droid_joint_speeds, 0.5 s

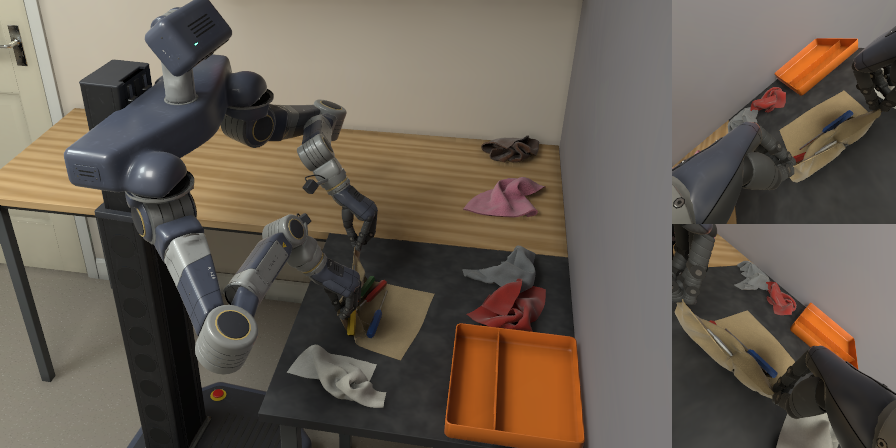R joints 40 68 -102 125 31 -79 78, 387 -47 89, -2 8 -100, 98 22 0, 0, tips 16 37 125, 22 49 125, 8 48 126, -13 47 122, -28 49 109. L joints 64 70 -98 137 37 -81 71, 369 143 126, 0 -9 -100, -100 7 -1, 0, tips 16 -43 125, 24 -51 126, 4 -46 124, -13 -47 122, -27 -49 109. Torso joints 535. Base. Camera 761 -1295 1129, -25 81 -54, 96 29 -1

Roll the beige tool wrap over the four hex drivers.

[0.10, -0.02, -0.09, 0.18, -0.06, -0.03, 0.00, 1.00, 0.000, 0.000, 0.000, 0.000, 0.000, 0.000, 0.000, 0.000, 0.000, 0.000, 0.000, 0.000, 0.000, 0.000, 0.000, 0.22, -0.02, -0.24, 0.11, -0.10, 0.19, -0.16, 1.00, 0.000, 0.000, 0.000, 0.000, 0.000, 0.000, 0.000, 0.000, 0.000, 0.000, 0.000, 0.000, 0.000, 0.000, 0.000, 0.000, 0.000, 0.000, 0.000]
